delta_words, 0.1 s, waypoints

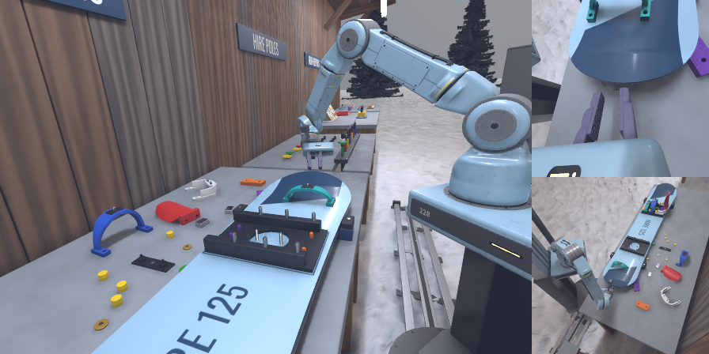R 136 239 862, -11 62 -78, -99 -2 12, 23. Base. Camera 325, -2 30 95, 100 7 0

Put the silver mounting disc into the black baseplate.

R down 16 away 2 cw 1 tipright 1 B500500500
